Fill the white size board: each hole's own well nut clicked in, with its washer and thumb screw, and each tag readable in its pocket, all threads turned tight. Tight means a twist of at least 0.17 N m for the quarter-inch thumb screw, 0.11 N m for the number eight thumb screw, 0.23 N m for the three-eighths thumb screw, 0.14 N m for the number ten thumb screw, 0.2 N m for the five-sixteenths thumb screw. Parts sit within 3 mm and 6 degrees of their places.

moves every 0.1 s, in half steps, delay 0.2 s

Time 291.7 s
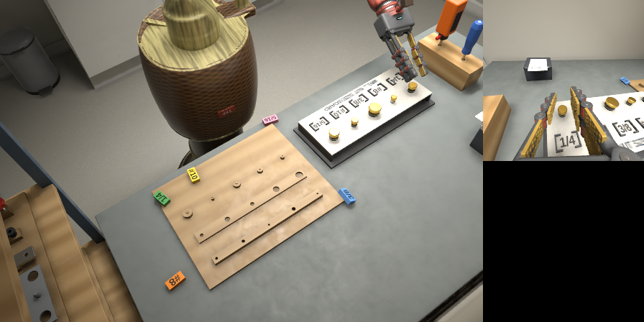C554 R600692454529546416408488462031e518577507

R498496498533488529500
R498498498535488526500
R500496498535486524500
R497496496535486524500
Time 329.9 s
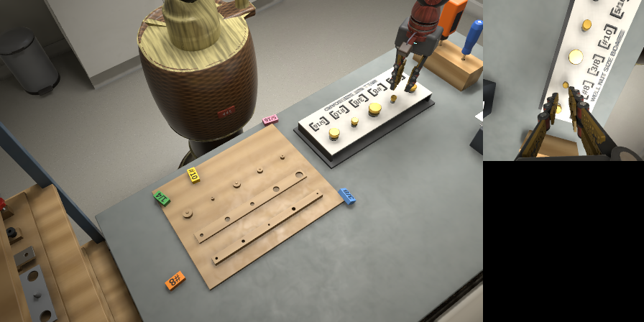C554 R589693444500600500414500552022e511558473

R487498494500394500500
R489500494500398500500
R489502496502404500500
R491508495502418500500
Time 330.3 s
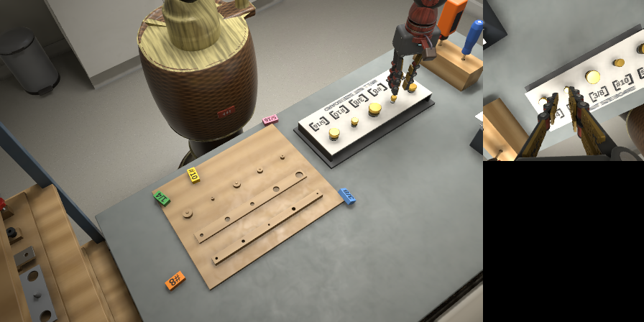C554 R587693443499600500402499480022e510558473

R491514497500434498500
R491520497500454498500
R494520499500470500500
R496522501500484500500
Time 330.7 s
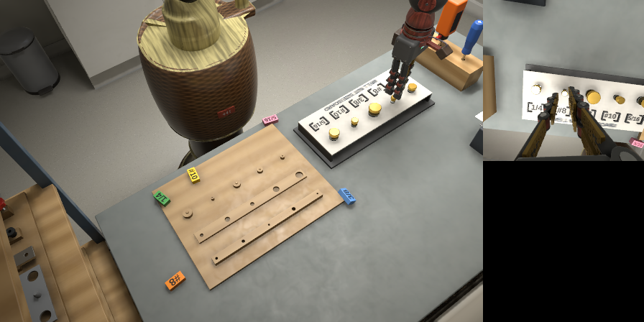C554 R586695442500600500430500429022e511558472

R498520502
R496514503
R496508501500502500477
hold
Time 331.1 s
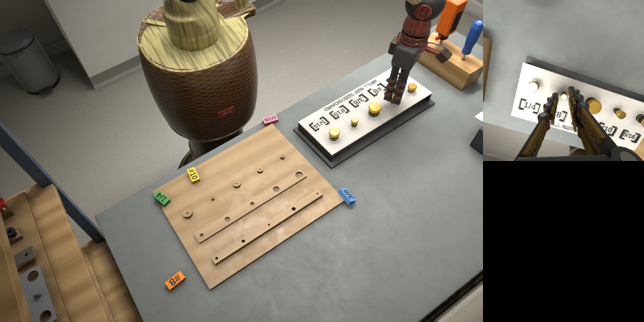C554 R586700442500600500441500419022e512561471

hold
hold
hold
hold
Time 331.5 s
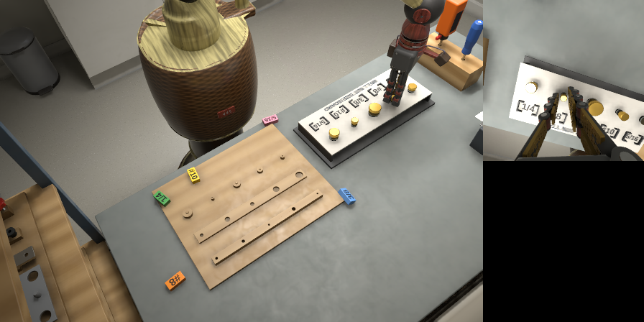C554 R586702442500600500440500420017e513562471

hold
hold
hold
hold
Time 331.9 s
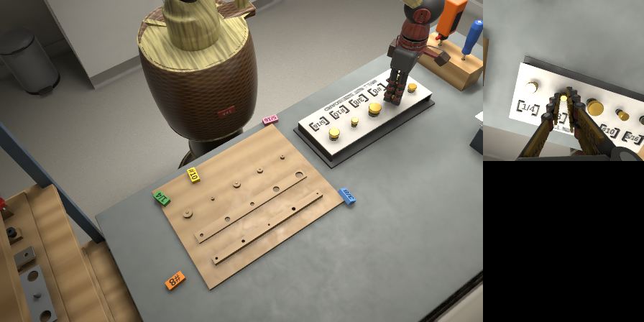C554 R586702442500600500440500420013e513562471

R498496500500544500500
R498496500498590500500
R498496500498616500500
R498496500498618500500
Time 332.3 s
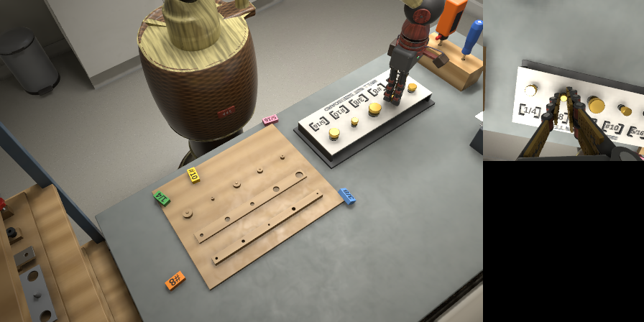C554 R586702442500600500426500432013e513562471

R496496501500618500500
R496496501500618500500
R496496503498618500500
R496496503498618500500
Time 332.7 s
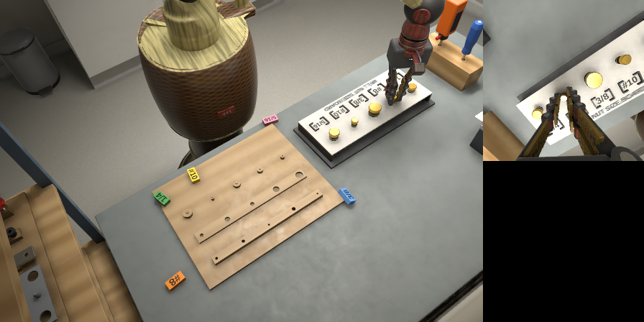C554 R586702442500600500400500508013e513562471

R498496502500618500500
R498496502500618500500
R498496502500618500500
R498494502500618500500
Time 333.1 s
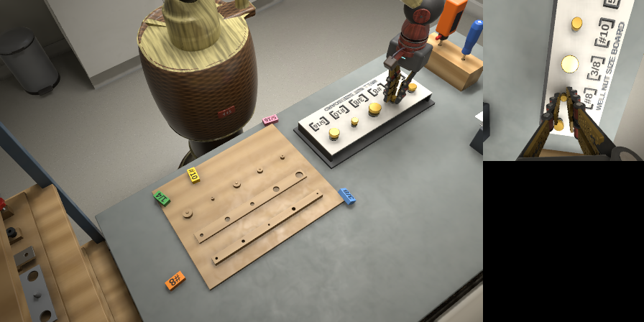C554 R586702442500600500438500578013e513562471

R498494502500618498500
R498494502500618498500
R498494502500618500500
R498494502500618500500
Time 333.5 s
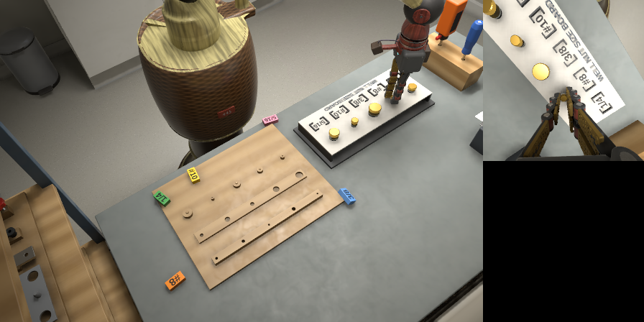C554 R585702442500600500515500599013e513562471

R498494502500616500500
R498494502500616498500
R498494502500618500500
R500494502500618500500
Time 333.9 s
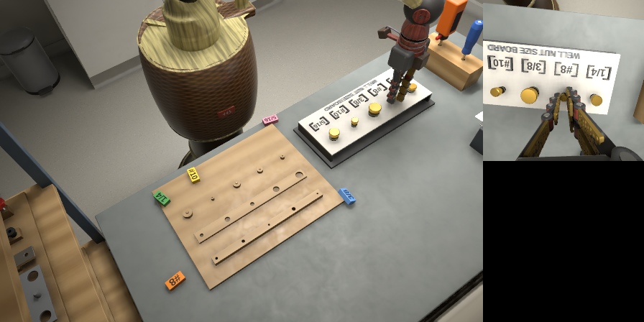C554 R585702442500600500582500557013e513562471

R500494502498618500500
R500494502498618500500
R500494502500618498500
R500494500500618498500
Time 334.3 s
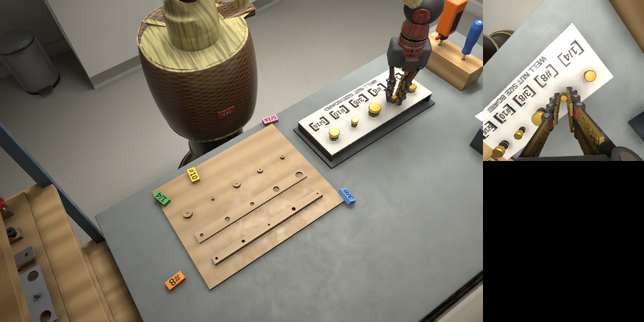C554 R585702442499600500598501479013e513562471

R498494500500618498500
R498494500498618500500
R498494500498618500500
R498494500498612500510
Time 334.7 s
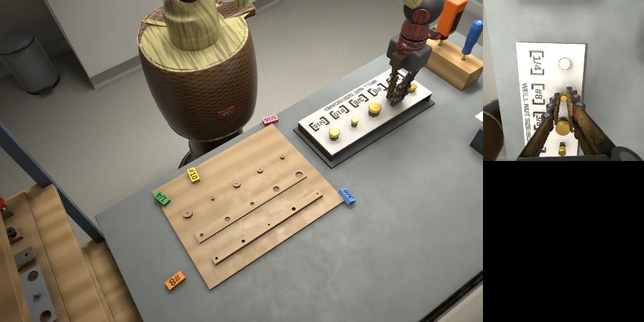C554 R585702442500600500551500414013e513562471

R498494500500580498509
R498494500500542498500
hold
R496496503498496500500
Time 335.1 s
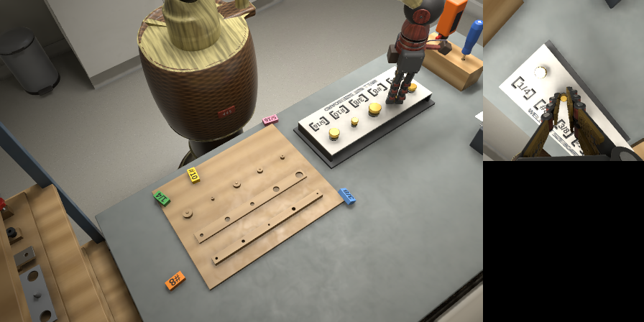C554 R586702442500600500488500401015e513562471

R496498503500454500500
R496498503500412500500
R496498501500386500500
R498496500500382500500
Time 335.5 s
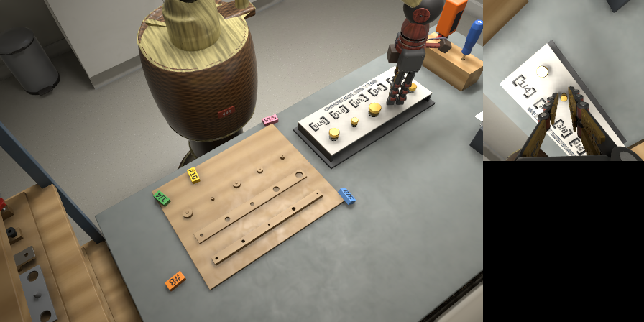C554 R586702442500600500504500400022e513561471

R498496500500382500500
R498496500500382500500
R496496501500382500500
R496496501500382500500
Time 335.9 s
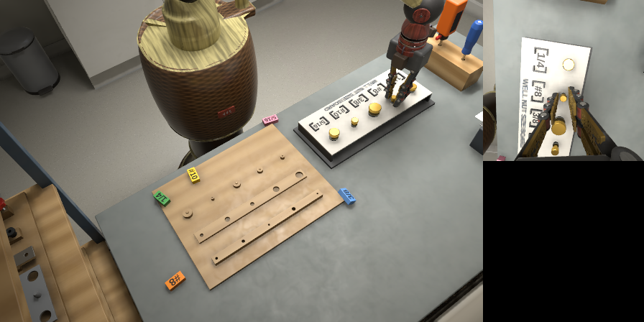C554 R586702442500600500576500435022e513562471

R496496501500382500500
R498496500500382500500
R498496500500380500500
R498496500500380500500
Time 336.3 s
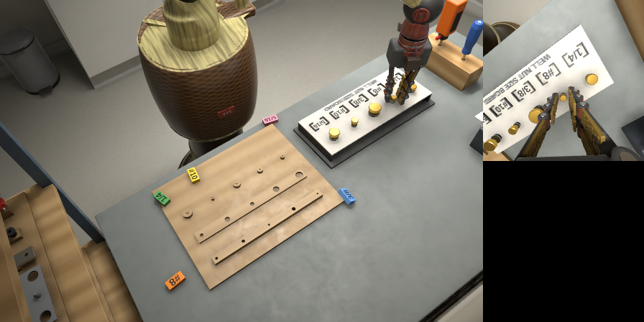C554 R586702442500600499599500511022e513561471

R496496501500382500500
R496496501500382500500
R496496501500382500500
R498496502500382502500
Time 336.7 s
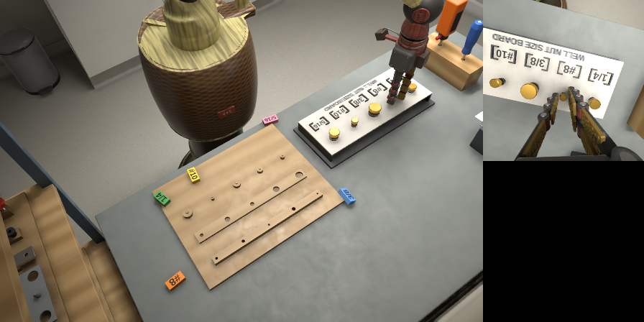C554 R586702442500600500559500581022e513561471

R498496502500382502500
R498496502500382500500
R498496500502382500500
R496496501500382500500
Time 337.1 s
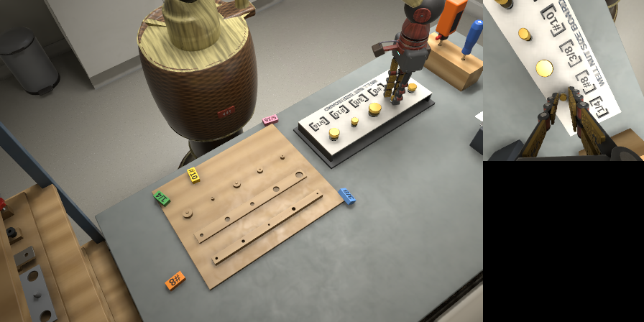C554 R586702442499600500481500598022e513562471

R498496500500382500500
R496496501500380498500
R498496500502380500500
R496496501500382500500
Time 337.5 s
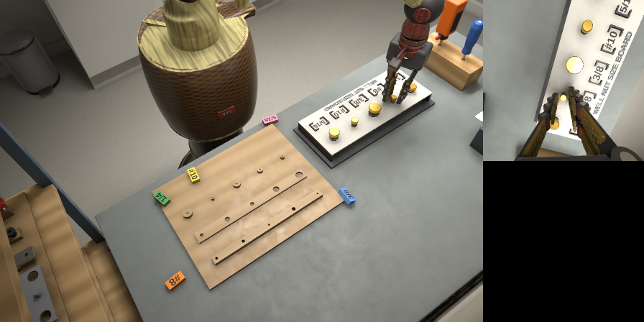C554 R586702442500600500415500552022e513562471

R498496500500382500500
R498496502500382500500
R498496500500382500500
R496496501502388500478
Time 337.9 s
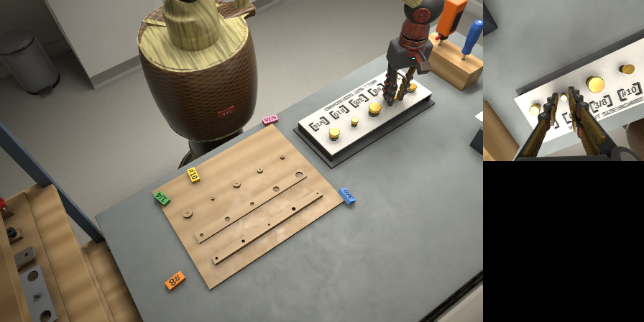C554 R586702442500600500404500473022e513562471

R496496501502420500500
R496496501500458500500
R498498502500486498500
hold
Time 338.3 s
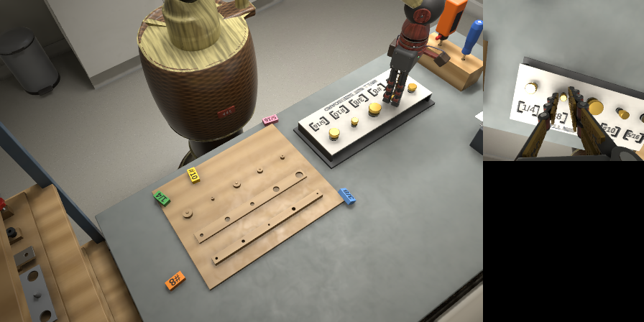C554 R586702442500600500441500420022e513562471

hold
R498498500500500500500
hold
R498498500500524500500
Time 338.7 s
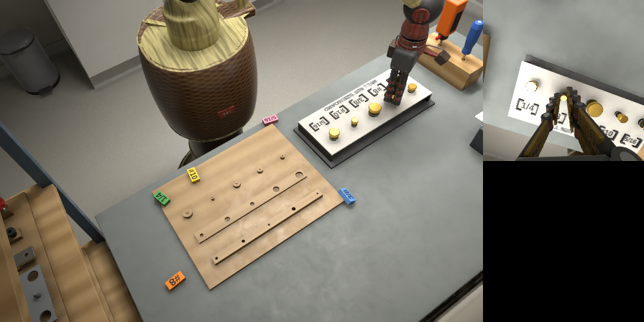C554 R586702442500600500443500418013e513562471

R498496500500568500500
R498496500500604500500
R498496500498618500500
R498496500498618500500
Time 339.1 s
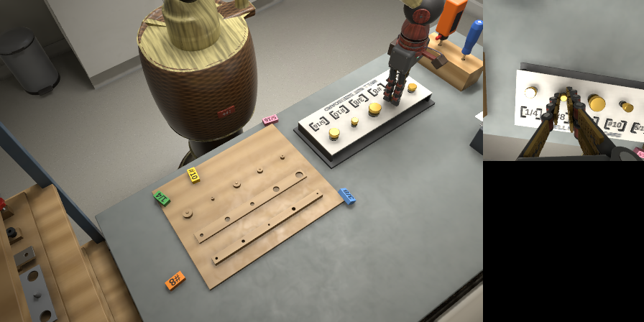C554 R586702442500600500422500438013e513562471

R498496500498618500500
R496496503500618500500
R496496503500618500500
R496496503500618500500
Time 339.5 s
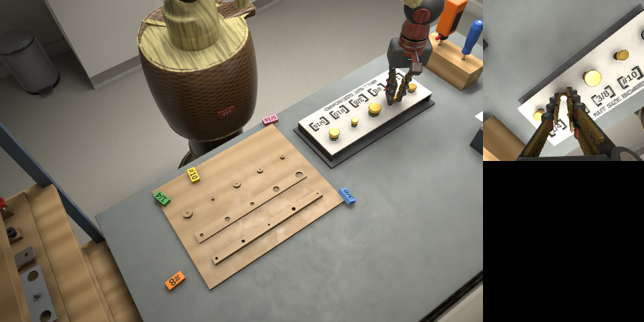C554 R586702442500600500401500515013e513562471

R498496502500618500500
R498496502500620500500
R498496502500620500500
R498496502498618500500
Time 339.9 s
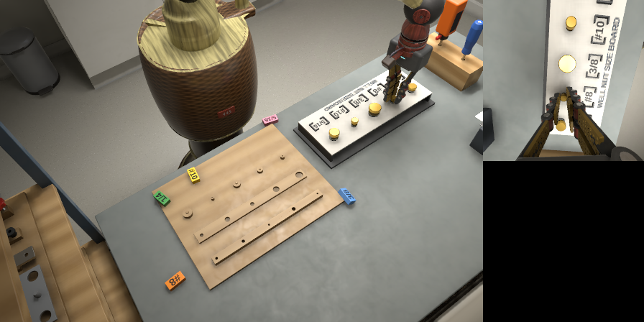C554 R586702442500600500444500583013e513562471

R498496502498618500500
R498496502500618500500
R498496502500618498500
R498496502500618498500
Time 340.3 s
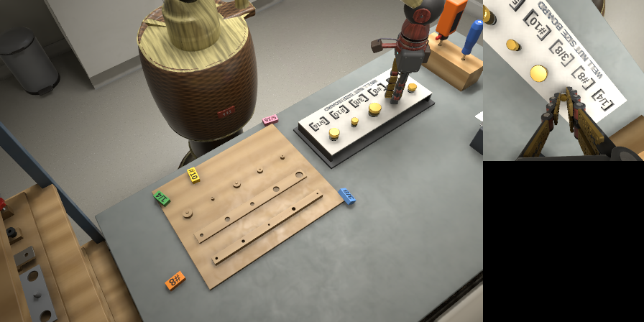C554 R585702442499600499523501597013e513562471

R498496502500620498500
R498496502500620500500
R498496502500618500500
R500496502500618498500
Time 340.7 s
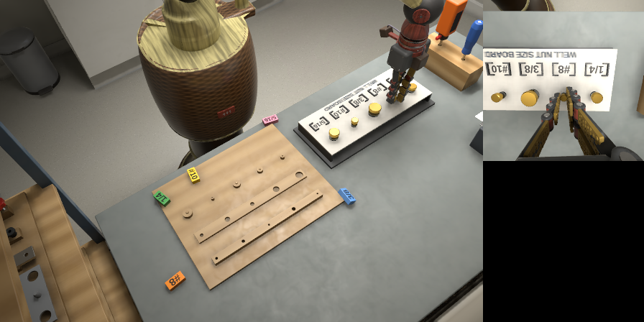C554 R585702442500600500587500549013e513562471

R500496502500618498500
R500496502500618498500
R500496500500618500500
R500496500498620500500
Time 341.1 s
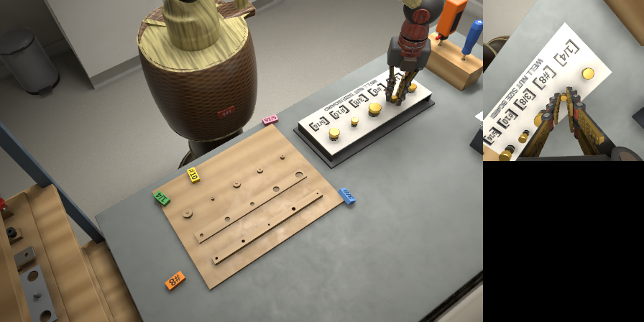C554 R585702442500600500595500470013e513562471

R498496500498620500500
R498496500498618498500
R498494500500618498500
R498494500500598498510
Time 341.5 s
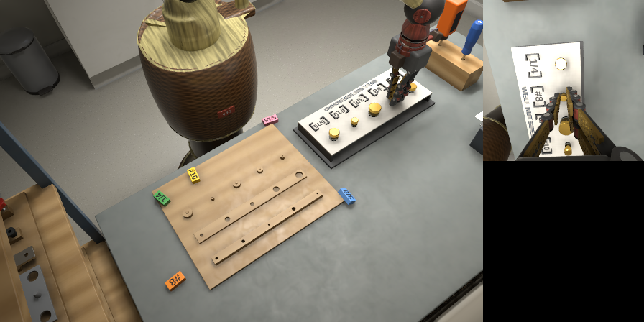C554 R585702442499600500542500409013e513562471

R498494500500560500509
R498494500498526500500
hold
R498494500500478498500
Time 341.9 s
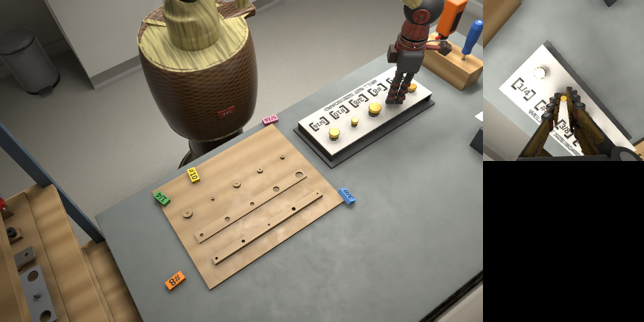C554 R586702442500600500486500401013e513562471

R498494500500432500500
R496498501500396500500
R496498503500382500500
R496498503500382500500
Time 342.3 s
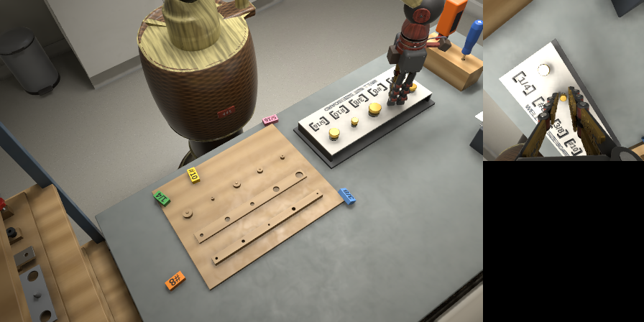C554 R586702442500600500514500401022e513562471

R496496501500382500500
R496496501502382500500
R496496501502380500500
R498496500500380500500
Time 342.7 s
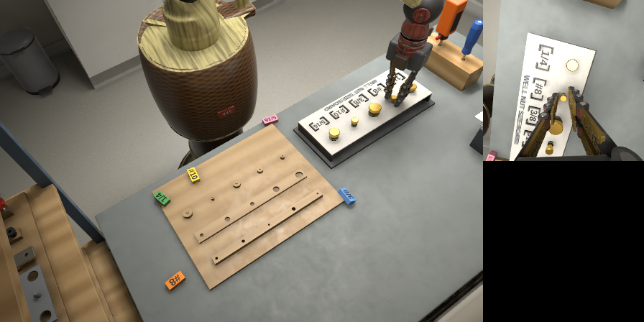C554 R586702442500600499582500443022e513562471

R498496500500382500500
R498496502500382500500
R496496501500382500500
R496496501500382500500
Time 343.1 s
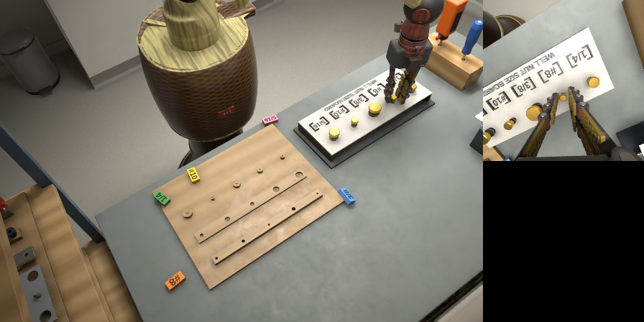C554 R586702442500600500598500522022e513562471

R498496500500382500500
R498496500500382500500
R498496500500382500500
R496496501500382500500
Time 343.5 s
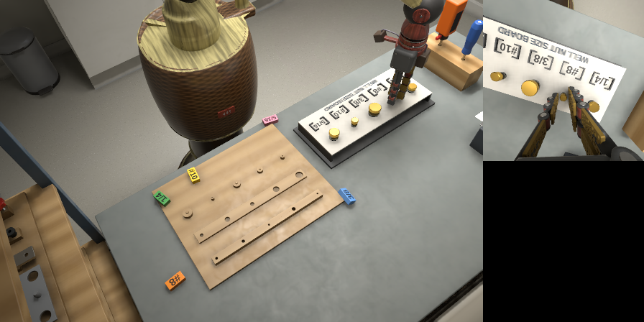C554 R586702442500600500550500586022e513562471

R496496503500382500500
R498496502500380500500
R498496500500380500500
R498496500500382500500
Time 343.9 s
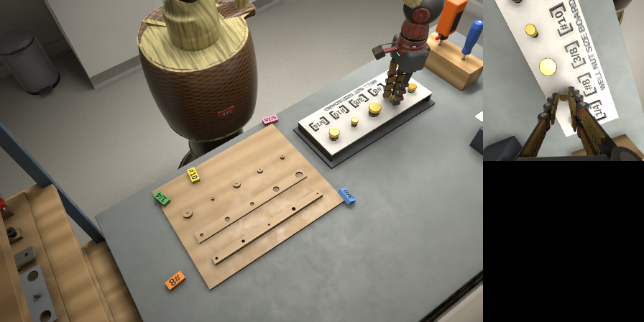C554 R586702442500600500471500596022e513562471

R496498501500382500500
R496496501500382500500
R496496501500382500500
R498496500500382500500
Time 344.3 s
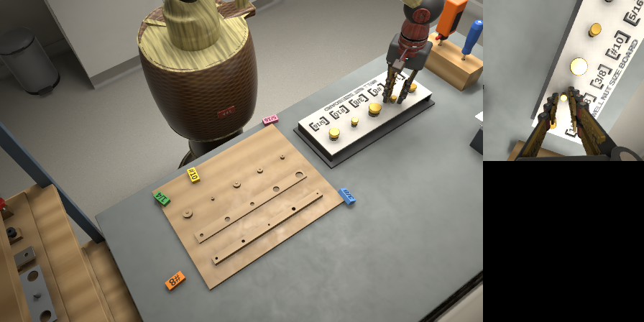C554 R586702442500600500410500543022e513562471

R498496502502382500500
R498496502502382500500
R498496500500382500500
R496496501500402500478
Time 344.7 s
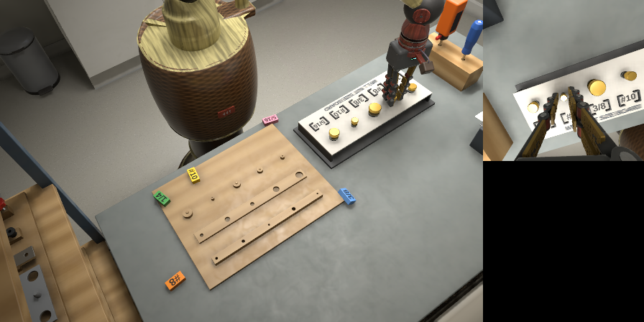C554 R586702442500600500407500463022e513562471

R496496501500440500500
R496496501500474500500
R498498500500492498500
hold
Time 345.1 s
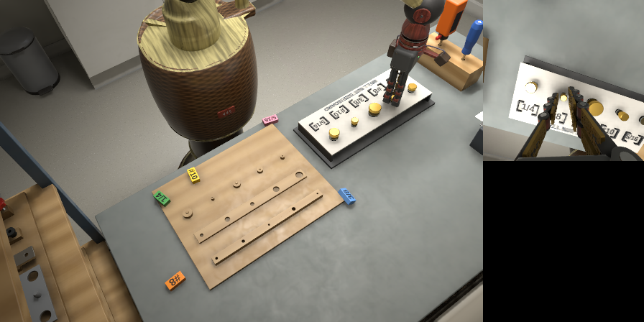C554 R586702442500600500442500419022e513562471

hold
hold
hold
hold
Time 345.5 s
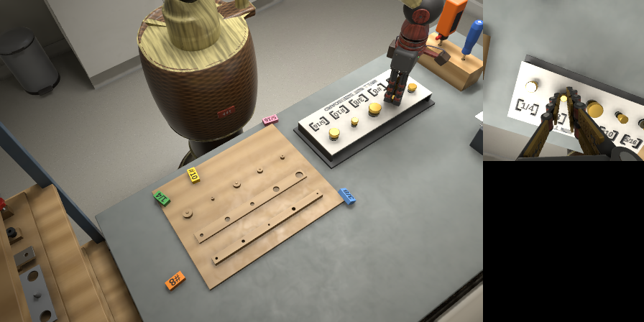C554 R586702442500600500444500417014e513562471

R496496501500546500500
R496496501500592500500
R496496503500616500500
R496496503500618500500
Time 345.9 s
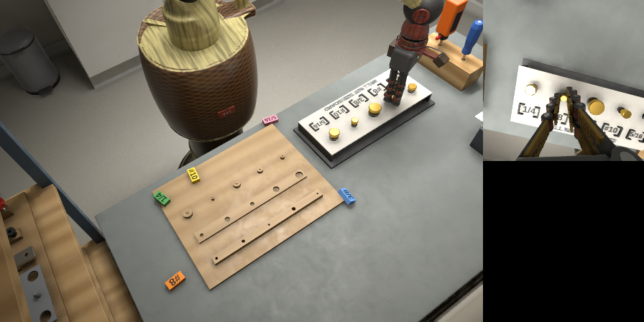C554 R586702442500600500428500430013e513562471

R496496503500618500500
R496496503500618500500
R496496503500618500500
R498496502500618500500
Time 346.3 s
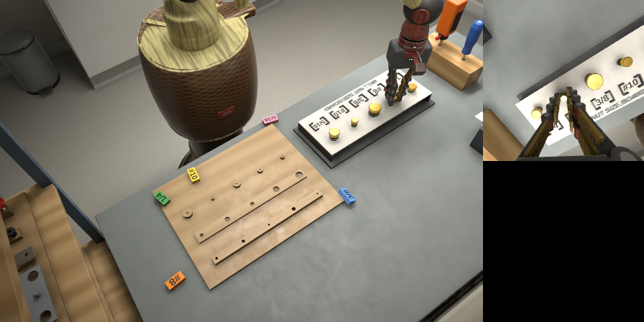C554 R586702442500600500400500505013e513562471

R498496502500618500500
R498496502500620500500
R498496502500620500500
R498496502500618500500
